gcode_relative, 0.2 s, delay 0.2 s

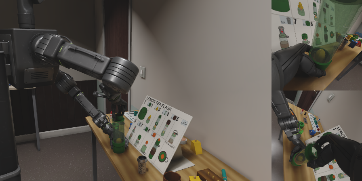R 383 -200 193, 1 -2 -100, 90 44 1, 58, tips 13 3 105, 20 75 105, 5 74 105, -9 36 49, -19 35 44. L 388 -200 24, -44 -68 -58, -84 55 0, 56, tips 13 -5 105, 20 -73 105, 5 -74 105, -8 -36 47, -19 -36 43. Base. Camera -244 -1038 586, 64 73 -24, 75 -66 2

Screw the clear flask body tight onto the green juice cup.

T1 G91 G1 X0.9 Y-0.1 Z0.3 A-0.4 B0.3 C18.3 S62.2
T1 M100 (thumb) -0.7 1.3 0.1
T1 M100 (index) 0.0 -1.6 0.0
T1 M100 (middle) 0.0 -1.8 0.1
T1 M100 (ring) -0.4 0.2 1.2
T1 M100 (little) 0.1 0.3 0.9
T2 G91 G1 X0.0 Y0.0 Z0.0 A0.0 B0.0 C0.0 S40.7
